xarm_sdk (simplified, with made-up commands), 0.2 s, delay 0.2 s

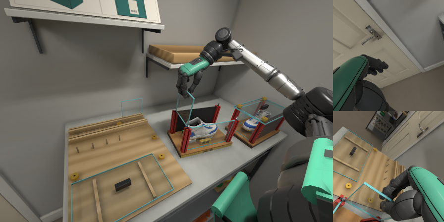R 432 -453 275, 7 3 -100, 36 93 5, 0, tips 16 37 125, 24 52 126, 7 52 126, -10 43 56, -22 42 51. L 445 285 371, 0 1 -100, -100 0 0, 96, tips 15 12 123, 21 -106 124, 4 -106 125, -13 -107 122, -28 -104 102. Base. Head -42 26. Camera 129 -61 489, 61 -60 -52, -66 -75 9
right.set_servo_cartesian([431.9, -453.3, 274.7, 176.9, 3.0, 158.9])
right.set_gripper_position(0)
right.move_thumb(15.6, 37.4, 124.6)
right.move_index(24.4, 51.9, 125.8)
right.move_middle(7.2, 51.7, 125.7)
right.move_ring(-10.0, 43.0, 55.8)
right.move_little(-21.9, 41.8, 50.7)
left.set_servo_cartesian([444.7, 285.5, 370.5, 180.0, 0.3, -89.9])
left.set_gripper_position(850)
left.move_thumb(15.1, 12.0, 123.1)
left.move_index(21.1, -105.7, 124.2)
left.move_middle(4.0, -106.2, 125.3)
left.move_ring(-12.5, -106.9, 121.5)
left.move_little(-28.1, -104.4, 102.2)
base.move(0.0, 0.0, 0.0)
head.move(-41.7, 25.9)

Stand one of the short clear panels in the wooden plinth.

right.set_servo_cartesian([431.3, -453.4, 264.2, 176.6, 2.1, 158.9])
right.move_thumb(17.2, 49.4, 120.5)
right.move_index(22.7, 46.2, 123.7)
right.move_middle(6.1, 45.2, 122.5)
right.move_ring(-10.1, 43.2, 55.7)
right.move_little(-21.6, 41.8, 50.6)
left.set_servo_cartesian([444.6, 285.5, 370.6, 180.0, 0.3, -89.9])
base.move(-0.1, -0.1, 0.0)
